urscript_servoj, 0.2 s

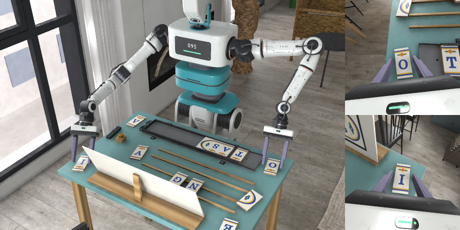R joints 52 25 -41 46 58 -47 -19, 737 -268 23, 60 24 -76, 37 -93 0, 70. L joints 43 108 -95 121 21 -20 75, 315 515 23, 52 8 -85, 15 -99 0, 70. Torso joints 398. Base. Camera 1721 925 1168, -71 -48 -52, -54 84 -4
servoj([0.9095, 0.4307, -0.7147, 0.8074, 1.0060, -0.8189, -0.3291]) # right
rq_move(115) # right
servoj([0.7573, 1.8788, -1.6648, 2.1091, 0.3654, -0.3411, 1.3154]) # left
rq_move(115) # left
set_torso([0.398])
set_base([0.000, 0.000, 0.0000])

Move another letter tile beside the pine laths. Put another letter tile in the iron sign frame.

servoj([0.9063, 0.4238, -0.7134, 0.7915, 1.0085, -0.8064, -0.3396]) # right
servoj([0.7719, 1.8656, -1.6874, 2.0984, 0.3407, -0.3417, 1.3346]) # left
